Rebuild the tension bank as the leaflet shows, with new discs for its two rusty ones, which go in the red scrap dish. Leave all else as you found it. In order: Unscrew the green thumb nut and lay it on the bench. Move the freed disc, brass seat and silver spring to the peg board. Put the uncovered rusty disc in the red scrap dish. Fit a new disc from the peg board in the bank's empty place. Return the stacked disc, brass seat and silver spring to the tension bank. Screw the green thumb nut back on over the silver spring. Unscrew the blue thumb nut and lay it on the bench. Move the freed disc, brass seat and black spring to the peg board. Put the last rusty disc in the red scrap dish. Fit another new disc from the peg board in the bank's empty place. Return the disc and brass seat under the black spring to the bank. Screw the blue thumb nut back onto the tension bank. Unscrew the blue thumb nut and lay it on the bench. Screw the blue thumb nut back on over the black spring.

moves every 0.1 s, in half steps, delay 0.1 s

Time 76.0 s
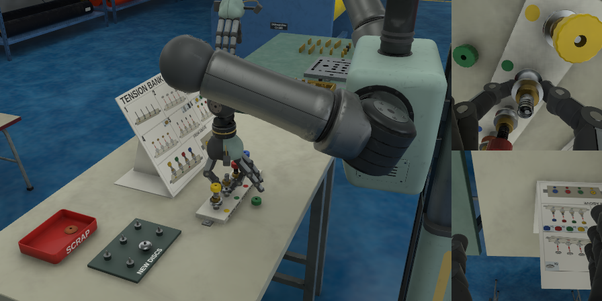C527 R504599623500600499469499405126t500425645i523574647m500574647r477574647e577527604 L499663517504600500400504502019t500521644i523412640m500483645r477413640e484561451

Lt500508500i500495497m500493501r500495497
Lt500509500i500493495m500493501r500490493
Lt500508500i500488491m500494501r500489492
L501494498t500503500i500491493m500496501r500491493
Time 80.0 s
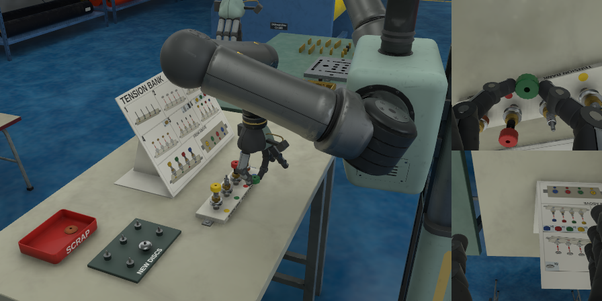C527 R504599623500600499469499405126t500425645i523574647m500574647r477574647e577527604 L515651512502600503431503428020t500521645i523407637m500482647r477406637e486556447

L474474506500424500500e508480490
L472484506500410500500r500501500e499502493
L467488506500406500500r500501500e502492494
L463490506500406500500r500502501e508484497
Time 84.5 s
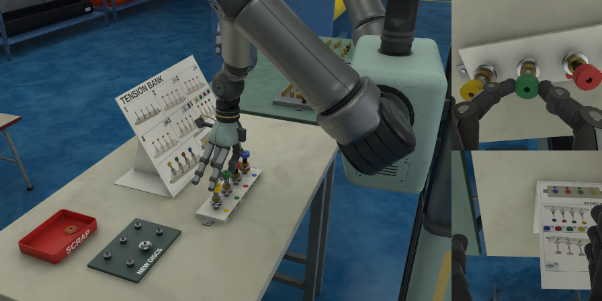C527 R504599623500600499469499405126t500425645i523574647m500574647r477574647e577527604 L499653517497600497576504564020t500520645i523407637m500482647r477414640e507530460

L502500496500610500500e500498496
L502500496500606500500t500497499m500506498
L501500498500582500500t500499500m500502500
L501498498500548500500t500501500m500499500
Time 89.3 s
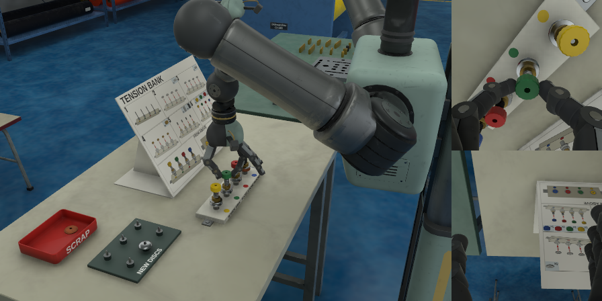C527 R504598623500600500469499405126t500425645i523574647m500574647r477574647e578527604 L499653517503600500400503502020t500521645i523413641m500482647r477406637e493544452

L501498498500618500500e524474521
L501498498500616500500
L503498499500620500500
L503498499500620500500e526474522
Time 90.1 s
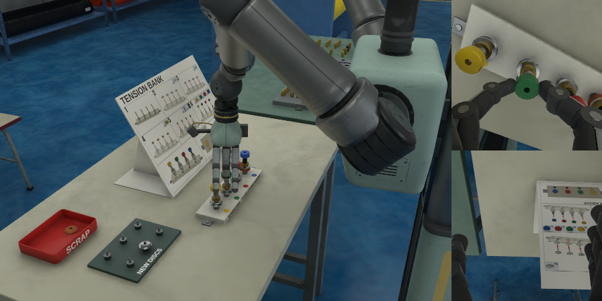C527 R504599623500600499469499405126t500425645i523574647m500574647r477574647e577527604 L499653517499600496513504599020t500520645i523413641m500482647r477406637e502534459

L503498497500620500500
L502498496500620500500e526480511
L502498496501618498500
L502498496500618500500
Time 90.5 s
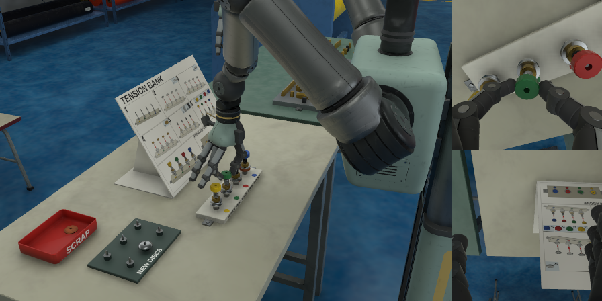C527 R504599623500600499469499405126t500425645i523574647m500574647r477574647e577527604 L499653517497600499591504541020t500520645i523413641m500482647r477406637e510528461

L502498496500602500500t500498499m500504499e521486511
L502498496500572500500t500499500m500501500
L502498496500514500500t500501500m500499500
L503500499500446500500e469522487
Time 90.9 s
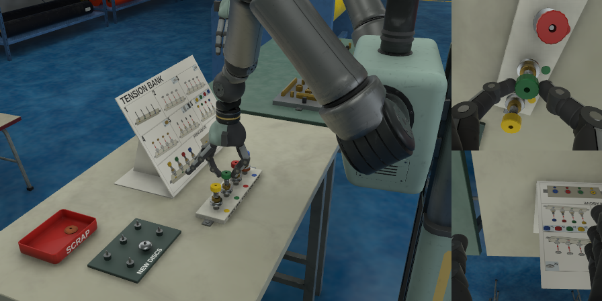C527 R504598623499600499469499405126t500425645i523574647m500574647r477574647e577527604 L499653517496600501598504479022t500521645i523413641m500481647r477406637e513526462

L501500498500402500500t500501500m500499500
L499500497500388500500t500502500
L501498498502388501500t500505500i500499499m500496499
L503498499502388501500t500506500i500492495m500495499r500496496
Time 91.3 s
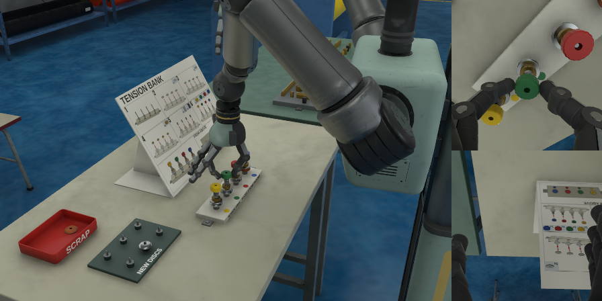C527 R504599623500600500469499405126t500425645i523574647m500574647r477574647e577527604 L499653517497600498587503548025t500523645i523413641m500480647r477406637e505531459

L503498499500390500500t500504500i500489492r500495496
L501498498500388500500t500501500i500489492m500498500r500493494e478522495
L501500498500388500500i500496496r500493494
L502500496500390500500i500493494r500496497
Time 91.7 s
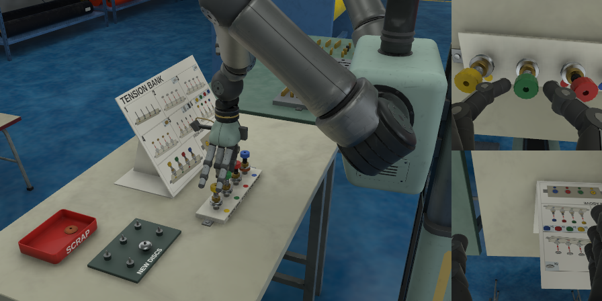C527 R504599623499600499469499405126t500425645i523574647m500574647r477574647e577527604 L499653517499600497521503598034t500527645i523403634m500475647r477402634e500536457

L502498496500388500500i500496496r500496496e477524488
L501498498500388500500i500497497
L501500498499386502500
L501500498499388502500e479526487
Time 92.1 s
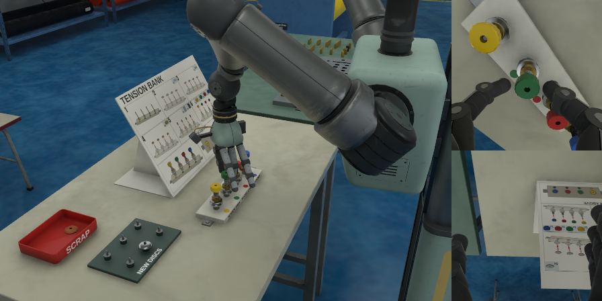C527 R504598623499600499469499405126t500425645i523574647m500574647r477574647e578527604 L499653517502600497449504586034t500527645i523399630m500475647r477399630e496540454

L502498496502386501500
L502498496502388501500
L502498496500388500500e483524489
L503500499500388500500
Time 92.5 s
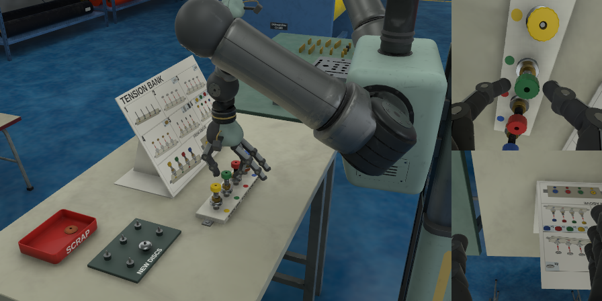C527 R504598623500600499469499405126t500425645i523574647m500574647r477574647e578527604 L499653517503600500400503508034t500527645i523398629m500475647r477398629e490547450

L503500499500386500500e486522488
L502498496500388500500
L502498496500386500500
L502498496502388501500e492514494
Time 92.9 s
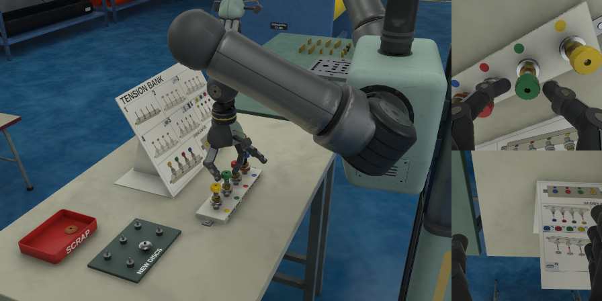C527 R504599623500600499469499405126t500425645i523574647m500574647r477574647e577527604 L499653517502600502430503429034t500527645i523398629m500475647r477398629e487553447

L503500497502390501500e498504499
L503498499500390500500
L503498499500388500500t500496500m500504500e493516501
L501498498502386501500t500495500m500505500
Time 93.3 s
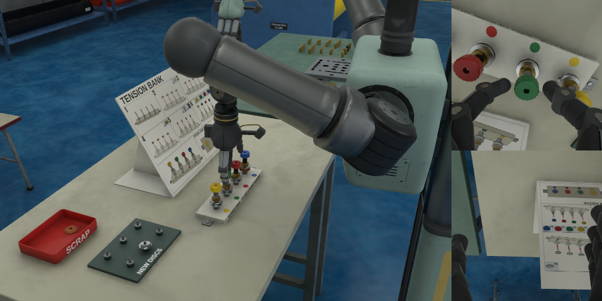C527 R504599623499600499469499405126t500425645i523574647m500574647r477574647e578527604 L499653517500600503496503400034t500527645i523398629m500475647r477398629e486554447

L502500496500412500500t500495500m500505500
L502500496500458500500t500495500m500505500
L503498499500490500500t500495500m500505500
L503498499t500495500m500502500
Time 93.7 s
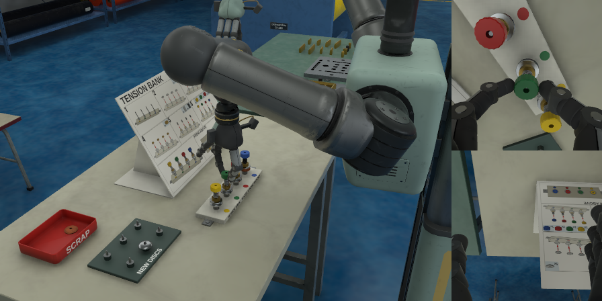C527 R504599623500600499469499405126t500425645i523574647m500574647r477574647e577527604 L499653516498600503554503416023t500522645i523398629m500480647r477398629e485557447

Lt500498499m500504498
L501498498502528501500t500496498i500503503m500508497r500503503e503492499
L501498498500574500500i500505504r500505504
L502498496500608500500t500495498i500506505r500506505
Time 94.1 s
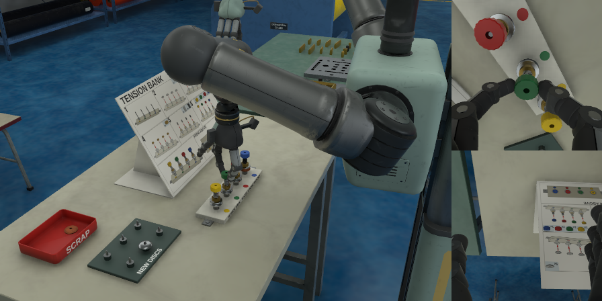C527 R504598623500600499469499405126t500425645i523574647m500574647r477574647e578527604 L499653517499600503548503412021t500520645i523398630m500481647r477398630e485556447

L502498496500618500500i500506505r500506505e509482499
L501498498500618500500i500506505r500506505
L501498498500620500500i500507505r500507505e512478507
L501498498500620500500
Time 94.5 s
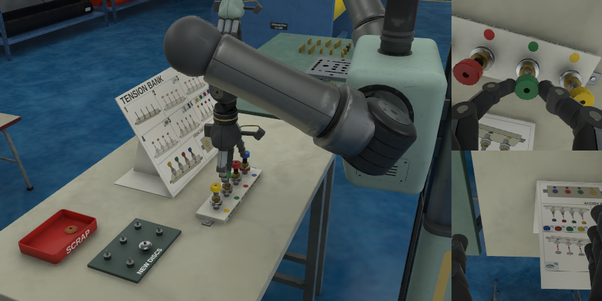C527 R504599623500600499469499405126t500425645i523574647m500574647r477574647e578527604 L499653517502600503456503410020t500520645i523406636m500482646r477406636e488551447

L501498498500620500500
L501498498500618500500i500503502r500503502e515478515
L501498498500618500500
L503498499500620500500e519474521
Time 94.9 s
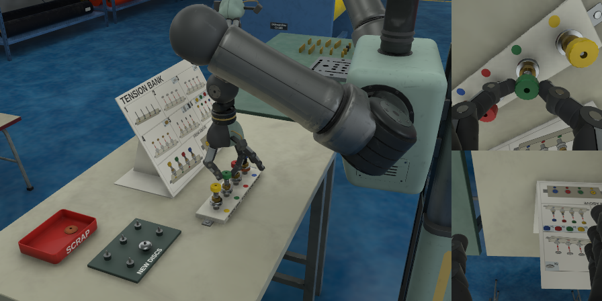C527 R504599623500600499469499405126t500425645i523574647m500574647r477574647e577527604 L499653517503600501402503480020t500520645i523411640m500482646r477411640e491546450

L503498499500618500500
L503498499500620500500
L503498499500616500500e524474521
L503498499500620500500
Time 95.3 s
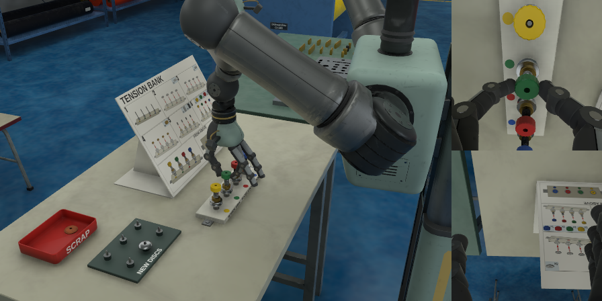C527 R504599623500600499469499405126t500425645i523574647m500574647r477574647e578527604 L499653517503600498423504564020t500520645i523412640m500482646r477412640e496540454

L503498499500618500500
L503498497500618500500e525474519
L503498497500618500500
L502498496500618500500
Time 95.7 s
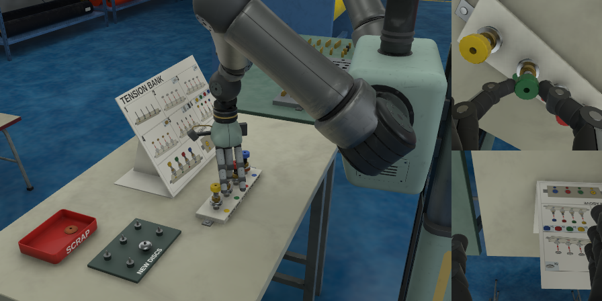C527 R504598623500600499469499405126t500425645i523574647m500574647r477574647e578527604 L499653517500600496491504600020t500520645i523412640m500482646r477412640e500536457

L502498496500618500500e527478513
L503498497500616500500
L502498496500618500500
L502498496500618500500e523482507
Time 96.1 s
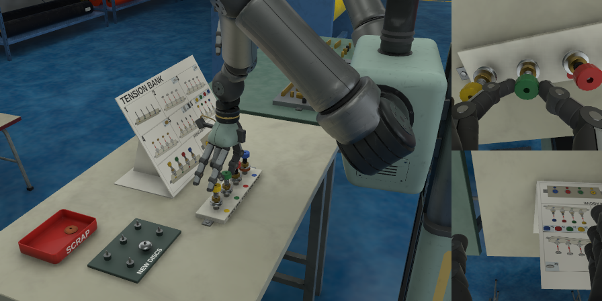C527 R504599623500600499469499405126t500425645i523574647m500574647r477574647e578527604 L499653517497600497572504569020t500520645i523412640m500482646r477412640e506531460

L502498496500620500500
L502498496500602500500t500497499m500504499
L502498496500572500500t500501500m500501500e514490508
L501498498501516498500m500499500
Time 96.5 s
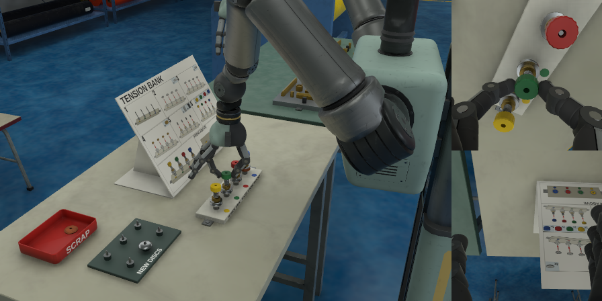C527 R504599623500600499469499405126t500425645i523574647m500574647r477574647e577527604 L499653517496600500600504491021t500520645i523412640m500482647r477412640e511527462

L501498498501446498500t500501500e474518489
L501500498500402500500t500501500m500499500e458532482
L501500498500388500500t500502500m500499500
L501498498500388500500t500505500m500496500
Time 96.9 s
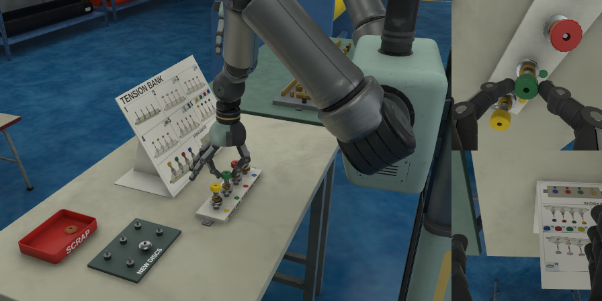C527 R504599623499600499469499405126t500425645i523574647m500574647r477574647e577527604 L499653517497600499596503529025t500522645i523412640m500479647r477412640e505531459

L503498499499388502500t500505500
L503498499499386502500t500503500i500495496r500495496e478522495
L502500496502388501500i500490493r500490493
L502500496502388501500i500489492r500489492
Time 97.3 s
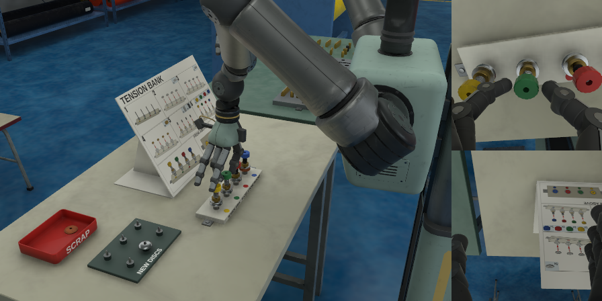C527 R504599623499600499469499405126t500425645i523574647m500574647r477574647e577527604 L499653517499600497541504591032t500526645i523410639m500476647r477410639e500536457

L501498498500390500500i500491493r500491493e479522493
L501498498500390500500i500494495r500494495
L501500498500388500500
L501500498500386500500e479526487
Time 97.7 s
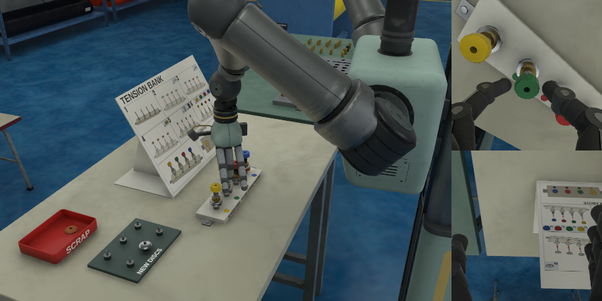C527 R504599623499600499469499405126t500425645i523574647m500574647r477574647e577527604 L499653517501600497458503591033t500526645i523399630m500476647r477399630e495542454

L502498496500388500500i500499499
L502498496500386500500
L502498496500390500500e483524489
L501500498500390500500
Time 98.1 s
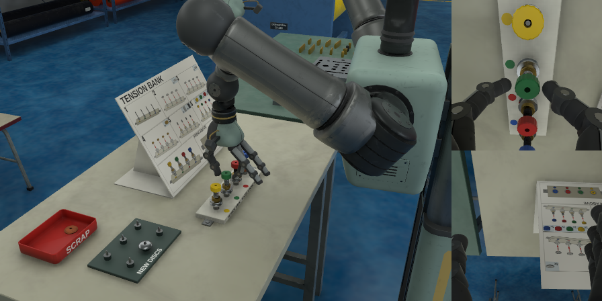C527 R504599623499600499469499405126t500425645i523574647m500574647r477574647e577527604 L499653517504600499407504537033t500526645i523398629m500476647r477398630e491546451

L503500499500388500500
L502498496499386502500e486522488
L502498496499388502500
L503498499502390501500e490516492
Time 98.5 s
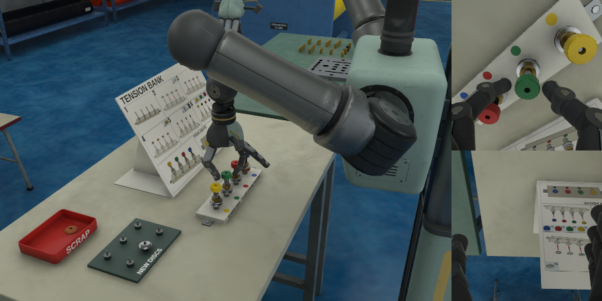C527 R504599623500600499469499405126t500425645i523574647m500574647r477574647e578527604 L499653517503600501416503446033t500526645i523398629m500476647r477398630e487552448

L503500497502388501500e494510493
L502498496500386500500
L502498496500388500500e492516499
L503500499502388501500t500496500m500504500
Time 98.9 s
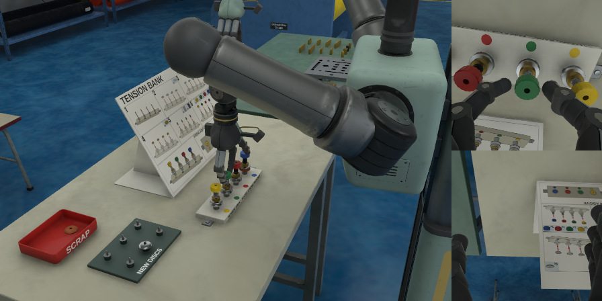C527 R504599623499600499469499405126t500425645i523574647m500574647r477574647e578527604 L499653517501600503485503401033t500526645i523398629m500476647r477398630e486555447

L503500499502386501500t500495500m500506500e493516501
L503498497501414498500t500495500m500506500
L502498496500460500500t500495500m500506500
Lt500495500m500501499
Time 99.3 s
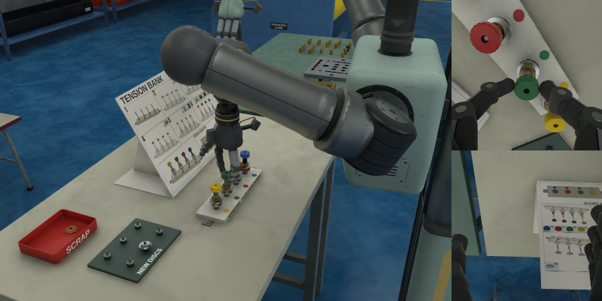C527 R504599623500600499469499405126t500425645i523574647m500574647r477574647e578527604 L499653517499600503553503415024t500522645i523398629m500480647r477398630e485557447

Lt500498500
L501498498500500500500t500497499i500501501m500507498r500501501
L501498498500526500500t500497498i500505505m500510497r500506505
L501498498500574500500i500506505
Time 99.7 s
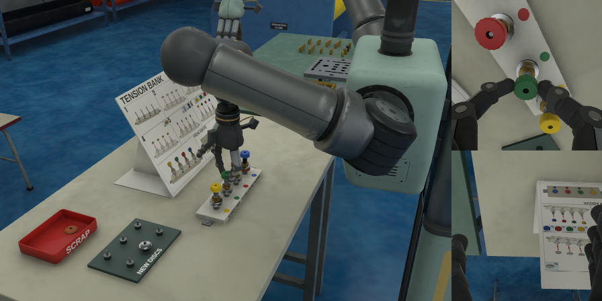C527 R504598623499600499469499405126t500425645i523574647m500574647r477574647e578527604 L499653517498600503553503415021t500520645i523398630m500481647r477399630e485557447

L501498498500608500500t500496499i500506505r500506505e507484499
L502498496500618500500i500506505r500506505
L502498496500618500500t500495499i500506505m500507498r500506504e509480504
L499498497500618500500i500504503r500503502
